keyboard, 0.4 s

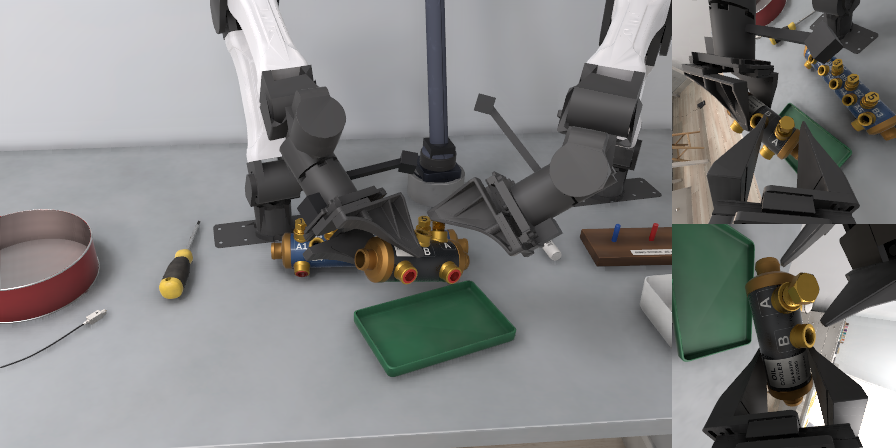R 83 498 670, 50 56 -66, 47 -82 -34, 53. L 135 463 719, -78 63 4, 47 54 70, 45. Camera 636, 0 55 83, 100 0 0

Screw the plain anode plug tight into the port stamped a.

R> x10 L> a2 r2 w4 k7 q9 l11
